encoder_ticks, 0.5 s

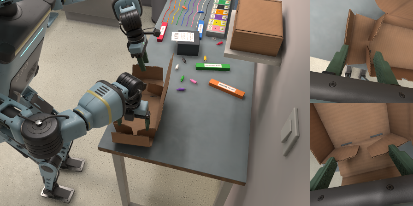R joints 114 25 -94 87 88 -84 -27, 548 -111 884, 1 0 -100, 100 -2 1, 97. L joints 120 41 -92 108 -100 80 -111, 531 167 942, 24 -6 -97, 2 -100 7, 48. Torso joints 404. Base. Camera 752 -746 1760, -12 65 -75, 98 19 0
3351,2336,977,3037,3048,1089,1739,97,3409,2520,998,3278,913,2962,789,48,404,0,0,2048

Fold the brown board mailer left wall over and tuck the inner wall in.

3337,2335,968,3031,3042,1100,1735,98,3354,2618,1008,3144,1066,2943,538,48,404,0,0,2048
